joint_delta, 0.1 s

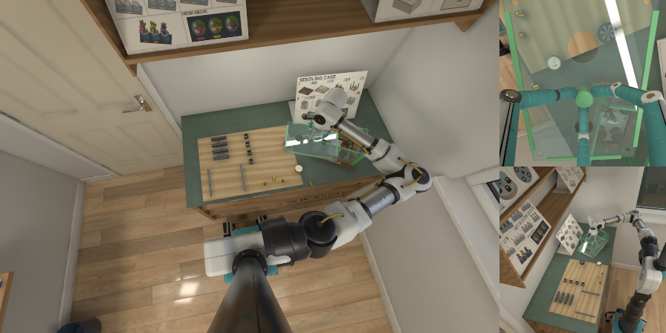R joints 67 76 -64 120 85 -96 93, 471 -415 261, 1 -2 -100, 63 -78 3, 20, tips 0 -15 197, 15 10 198, -13 9 197. Torso joints 502. Base. Camera 31 -21 1161, 36 -5 -93, -17 -99 -1

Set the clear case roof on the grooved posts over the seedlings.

R511530499415500505423485t500515495i486489494m514490494 B500500500
